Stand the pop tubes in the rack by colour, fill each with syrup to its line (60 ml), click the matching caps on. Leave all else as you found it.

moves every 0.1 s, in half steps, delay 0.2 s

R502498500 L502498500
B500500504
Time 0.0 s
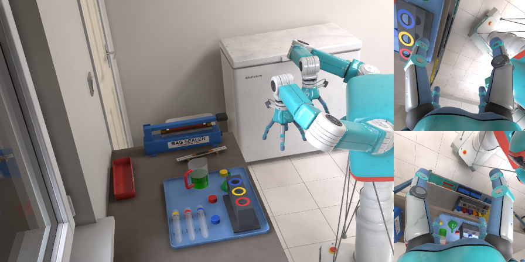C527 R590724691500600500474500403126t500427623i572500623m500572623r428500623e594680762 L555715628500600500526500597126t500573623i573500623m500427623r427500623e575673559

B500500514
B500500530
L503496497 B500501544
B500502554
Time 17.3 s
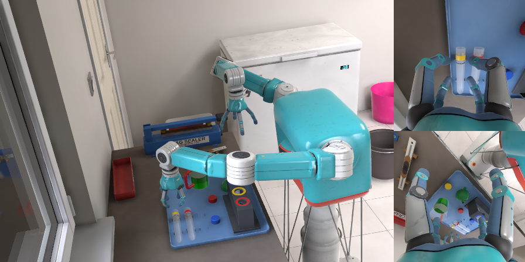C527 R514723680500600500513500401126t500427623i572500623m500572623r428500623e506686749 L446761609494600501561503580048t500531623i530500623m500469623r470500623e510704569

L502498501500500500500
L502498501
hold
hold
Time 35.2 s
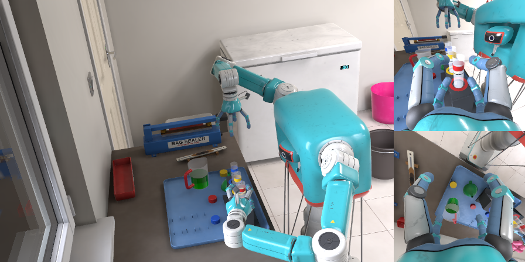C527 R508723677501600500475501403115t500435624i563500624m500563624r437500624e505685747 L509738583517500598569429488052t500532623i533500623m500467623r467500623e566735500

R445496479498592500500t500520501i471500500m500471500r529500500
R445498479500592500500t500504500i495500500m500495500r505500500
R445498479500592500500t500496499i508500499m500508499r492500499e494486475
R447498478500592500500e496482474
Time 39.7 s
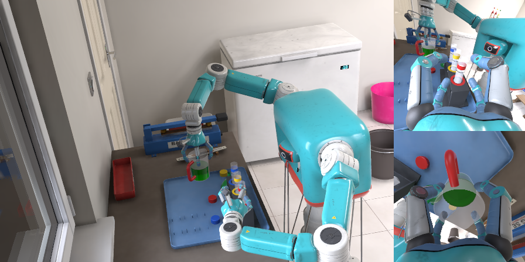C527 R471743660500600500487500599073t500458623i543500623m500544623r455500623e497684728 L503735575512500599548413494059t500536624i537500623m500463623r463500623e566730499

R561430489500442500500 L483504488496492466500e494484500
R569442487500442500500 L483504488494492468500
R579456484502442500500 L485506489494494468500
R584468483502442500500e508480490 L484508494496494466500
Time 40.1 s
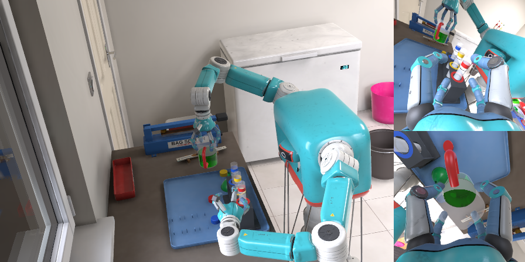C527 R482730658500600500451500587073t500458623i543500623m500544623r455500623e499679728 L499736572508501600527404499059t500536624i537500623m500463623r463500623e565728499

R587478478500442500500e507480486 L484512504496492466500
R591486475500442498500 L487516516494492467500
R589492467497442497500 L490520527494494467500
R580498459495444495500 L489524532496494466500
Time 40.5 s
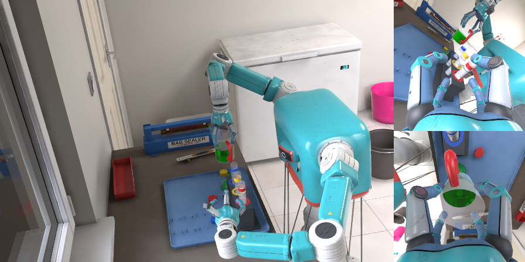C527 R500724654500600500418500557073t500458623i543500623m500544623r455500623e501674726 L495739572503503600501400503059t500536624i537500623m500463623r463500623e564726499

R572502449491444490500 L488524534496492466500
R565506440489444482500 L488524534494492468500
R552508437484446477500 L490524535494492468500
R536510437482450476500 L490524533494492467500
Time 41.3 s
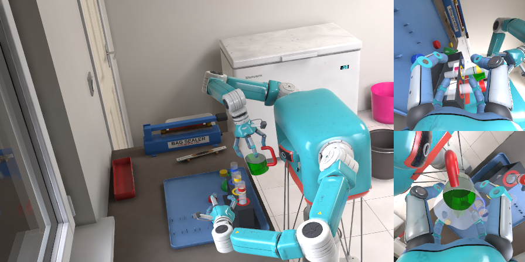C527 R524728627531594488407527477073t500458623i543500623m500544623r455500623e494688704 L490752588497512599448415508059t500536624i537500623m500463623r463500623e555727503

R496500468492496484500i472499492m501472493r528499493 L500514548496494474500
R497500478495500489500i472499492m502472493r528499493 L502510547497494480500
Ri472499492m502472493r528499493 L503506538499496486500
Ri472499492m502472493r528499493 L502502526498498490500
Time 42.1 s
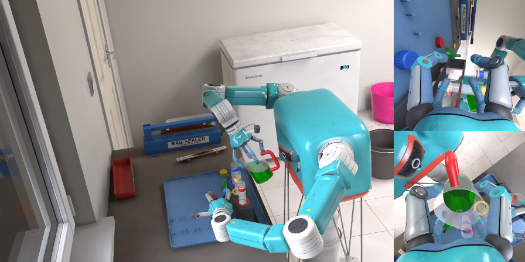C527 R523729619543588482412537471073t500458623i543500623m500544623r455500623e493695699 L489757601495517598429430508059t500536624i537500623m500463623r463500623e548727507

Ri472499492m502472493r528498493
Ri472499492m502472493r528498493
Ri472499492m502472493r528498493
R498494500500500498500i472498492m502472493r528498493
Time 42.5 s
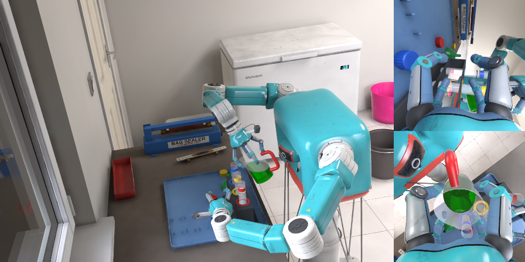C527 R523729619543588482412537471073t500458623i543500623m500544623r455500623e493695699 L489757601495517598429430508059t500536624i537500623m500463623r463500623e548727507

R485492500497500488500i472498492m502472493r528498493
R473490499495502479500i472498492m502472493r528498493
R477490500492502475500i472498492m502472493r528498493
R490490502490500478500i472498492m502472493r528498493
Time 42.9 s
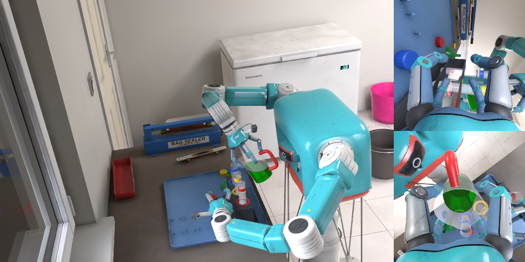C527 R521728619548586481414542471073t500458623i543500623m500544623r455500623e492697699 L489757601495517598429430508059t500536624i537500623m500463623r463500623e548727507

R497492503490500478500i472498493m502472493r528498493
R497492503492500477500i472498493m502472493r528498493
R495492503493500481500i472498492m502472493r528498493
R497494503494500485500i472498492m502472493r528498493e499514511
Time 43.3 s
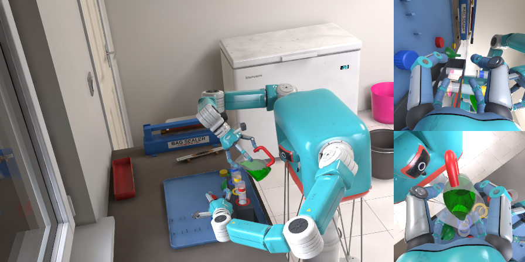C527 R518727619564573475424556468073t500458623i543500623m500544623r455500623e491706702 L489757601495517598429430508059t500536624i537500623m500463623r463500623e548727507

R499494502495500487500i472498493m503472493r528498493
R500494500495500489500i472498493m503472493r528498493
R500494500496500491500i472498493m503472493r528498493
R500494502497500495500i472498492m503472493r528498493
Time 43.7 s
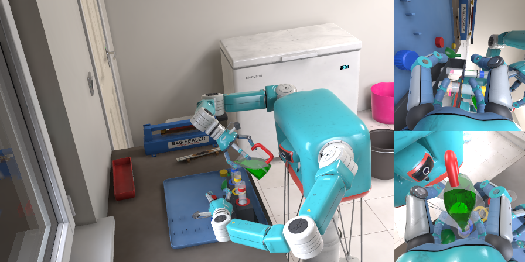C527 R517726620570566472429562466073t500458623i543500623m500544623r455500623e491708703 L489757601495517598429430508059t500536624i537500623m500463623r463500623e548727507

R500494502499500494500i472498492m503472493r528498493
Ri472498493m503472493r528498493
Ri472498493m503472493r528498493
R500496502498500499500t500521495i470500492m500470492r530500492
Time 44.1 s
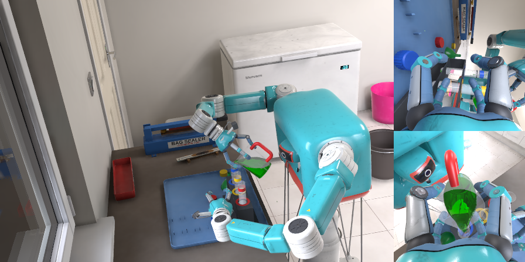C527 R517726620573562471432564465073t500458623i543500623m500544623r455500623e491711704 L489757601495517598429430508059t500536624i537500623m500463623r463500623e548727507

hold
R500496500500500498500
R502496500500500498500
R502496500500500498500
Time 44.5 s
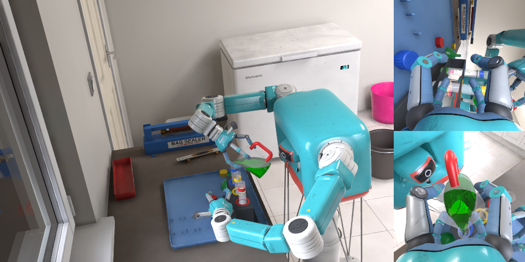C527 R517726620574561471432564464073t500458623i543500623m500544623r455500623e491711704 L489757601495517598429430508059t500536624i537500623m500463623r463500623e548727507

hold
R502496501500500498500
R502496501
R500496502500500498500
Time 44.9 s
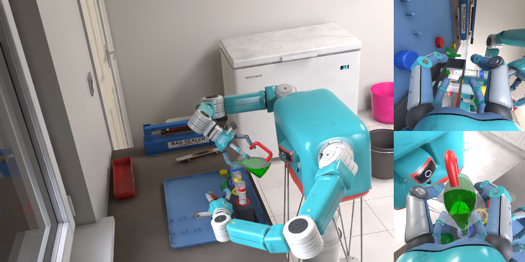C527 R517726620574560471433565464073t500458623i543500623m500544623r455500623e491711704 L489757601495517598429430508059t500536624i537500623m500463623r463500623e548727507

hold
R502496500498500499500
hold
R502496501500500498500
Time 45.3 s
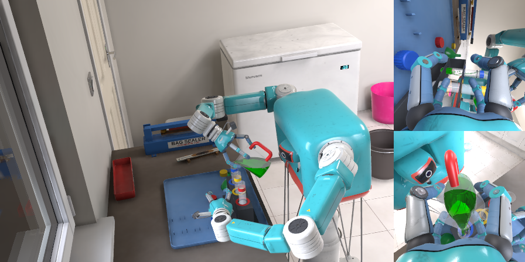C527 R517726620575560471434566464073t500458623i543500623m500544623r455500623e491712704 L489757601495517598429430508059t500536624i537500623m500463623r463500623e548727507

hold
R500496500500500498500
hold
hold
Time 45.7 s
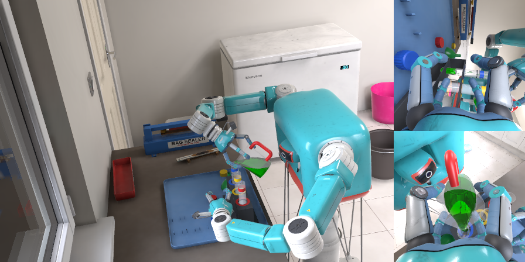C527 R517726620575559470434566464073t500458623i543500623m500544623r455500623e491712704 L489757601495517598429430508059t500536624i537500623m500463623r463500623e548727507

R502494501500500498500
R502494501499500496500
hold
hold
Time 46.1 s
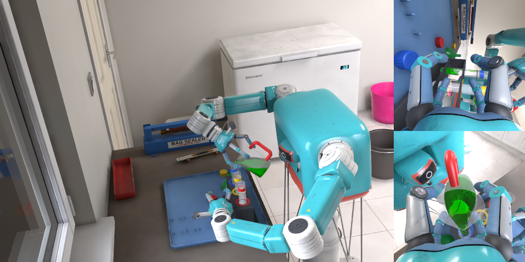C527 R517725620576558470435567463073t500458623i543500623m500544623r455500623e491712704 L489757601495517598429430508059t500536624i537500623m500463623r463500623e548727507

hold
hold
hold
hold
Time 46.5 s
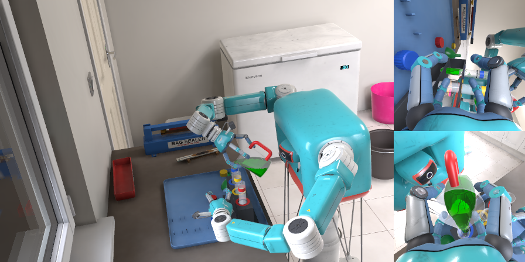C527 R517725620576557470435567463073t500458623i543500623m500544623r455500623e491713704 L489757601495517598429430508059t500536624i537500623m500463623r463500623e548727507

hold
hold
hold
hold
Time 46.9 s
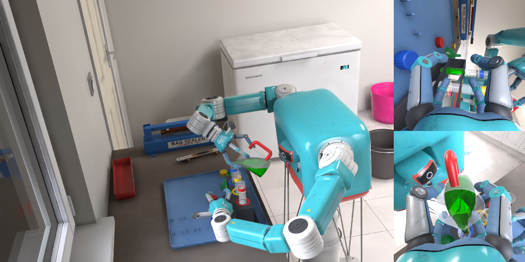C527 R517725620576557470435567463073t500458623i543500623m500544623r455500623e491713704 L489757601495517598429430508059t500536624i537500623m500463623r463500623e548727507

hold
hold
hold
hold
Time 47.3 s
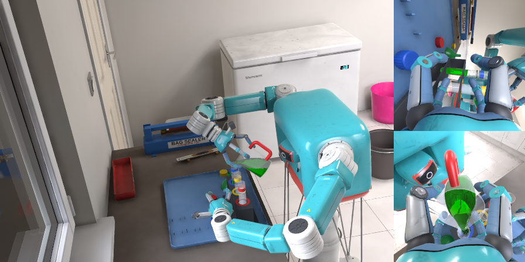C527 R517725620576557470435567463073t500458623i543500623m500544623r455500623e491713704 L489757601495517598429430508059t500536624i537500623m500463623r463500623e548727507

hold
hold
hold
hold
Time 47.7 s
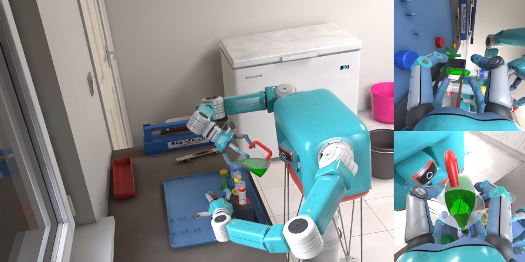C527 R517725620576557470435567463073t500458623i543500623m500544623r455500623e491713704 L489757601495517598429430508059t500536624i537500623m500463623r463500623e548727507

hold
hold
hold
hold
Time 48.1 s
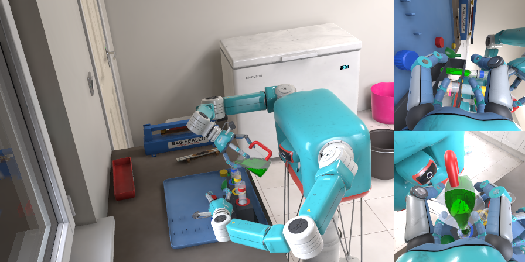C527 R517725620576557470435567463073t500458623i543500623m500544623r455500623e491713704 L489757601495517598429430508059t500536624i537500623m500463623r463500623e548727507

hold
hold
R500496502498500499500
R499496502
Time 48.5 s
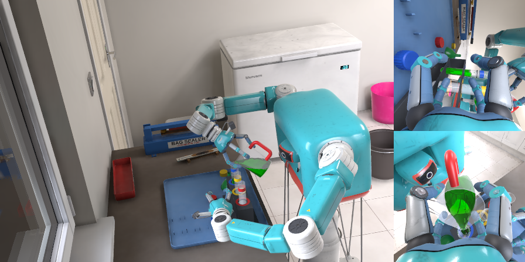C527 R517725620576557470435567463073t500458623i543500623m500544623r455500623e491713704 L489757601495517598429430508059t500536624i537500623m500463623r463500623e548727507

R499496502499500496500
hold
R500496500
R500496500501500504500
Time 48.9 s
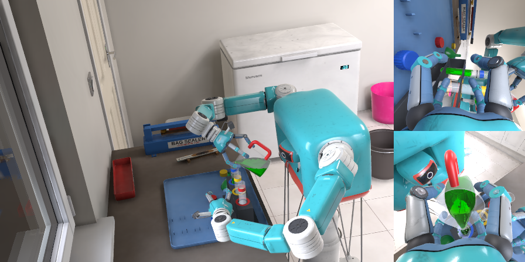C527 R516725620577556470437568463073t500458623i543500623m500544623r455500623e491713705 L489757601495517598429430508059t500536624i537500623m500463623r463500623e548727507

R506500499506500515500
R510502498511500526500
R510502498511500526500
R508500498507500519500
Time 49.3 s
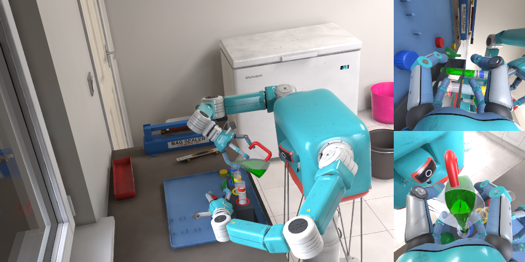C527 R517726620573562471432564465073t500458623i543500623m500544623r455500623e491712704 L489757601495517598429430508059t500536624i537500623m500463623r463500623e548727507

hold
hold
hold
hold
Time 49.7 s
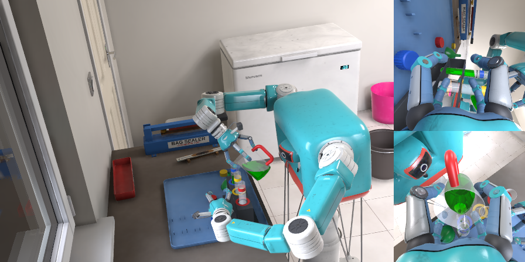C527 R517727620565572475424557467073t500458623i543500623m500544623r455500623e491706703 L489757601495517598429430508059t500536624i537500623m500463623r463500623e548727507

hold
hold
hold
hold
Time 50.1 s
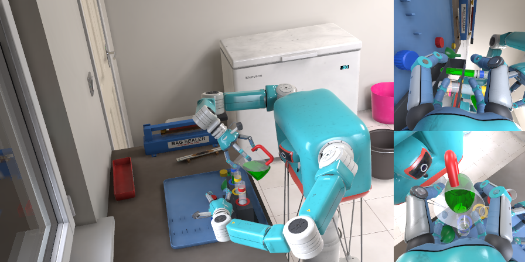C527 R517727620565572474425557467073t500458623i543500623m500544623r455500623e491706703 L489757601495517598429430508059t500536624i537500623m500463623r463500623e548727507

hold
hold
hold
hold
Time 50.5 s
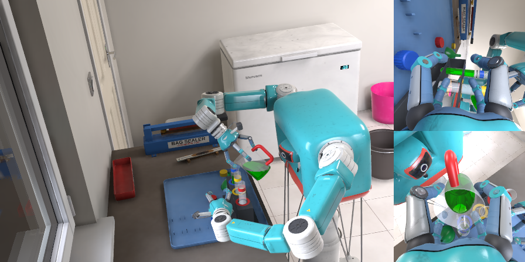C527 R517727620565571474425557467073t500458623i543500623m500544623r455500623e491706703 L489757601495517598429430508059t500536624i537500623m500463623r463500623e548727507

hold
hold
hold
hold
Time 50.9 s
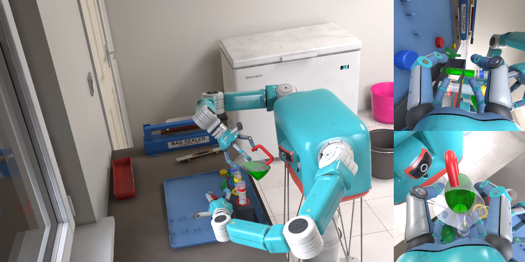C527 R517727620565571474425557467073t500458623i543500623m500544623r455500623e491706703 L489757601495517598429430508059t500536624i537500623m500463623r463500623e548727507

hold
hold
hold
hold
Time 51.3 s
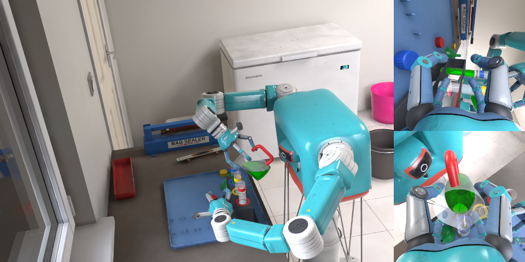C527 R517727620565571474425557467073t500458623i543500623m500544623r455500623e491706703 L489757601495517598429430508059t500536624i537500623m500463623r463500623e548727507

hold
hold
hold
hold
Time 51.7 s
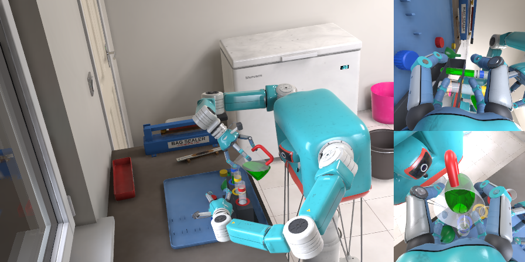C527 R517727620565571474425557467073t500458623i543500623m500544623r455500623e491706703 L489757601495517598429430508059t500536624i537500623m500463623r463500623e548727507

hold
hold
hold
hold
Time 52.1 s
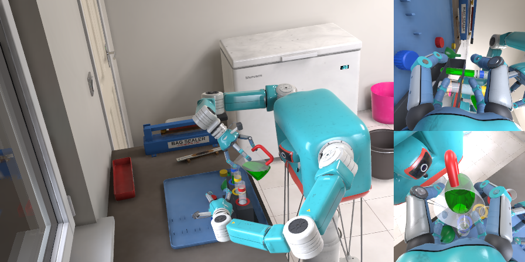C527 R517727620565571474425557467073t500458623i543500623m500544623r455500623e491706703 L489757601495517598429430508059t500536624i537500623m500463623r463500623e548727507

hold
hold
hold
hold
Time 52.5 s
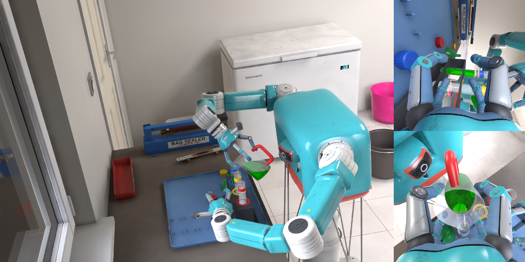C527 R517727620565571474425557467073t500458623i543500623m500544623r455500623e491706703 L489757601495517598429430508059t500536624i537500623m500463623r463500623e548727507

hold
R511488493 L502498485
R520482483 L504498466
R526480465500500502500 L506496441
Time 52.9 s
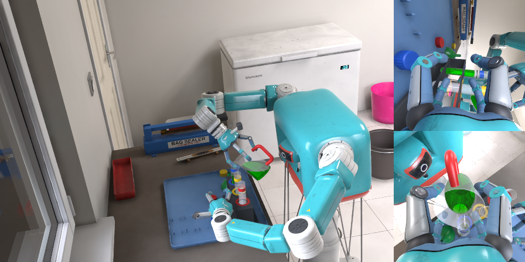C527 R518726619565571474425557467073t500458623i543500623m500544623r455500623e491706702 L489757600495517598429430508059t500536624i537500623m500463623r463500623e549727507

R524482449 L507494428
R516492440500500502500 L505496437
R506502443 L504496458
R498506459 L503496479
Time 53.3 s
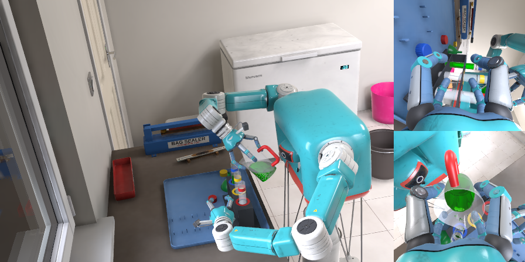C527 R522724609564573475424556468073t500458623i543500623m500544623r455500623e493703692 L490757586495517598429430508059t500536624i537500623m500463623r463500623e555725503

R494508477
R496504491
hold
hold
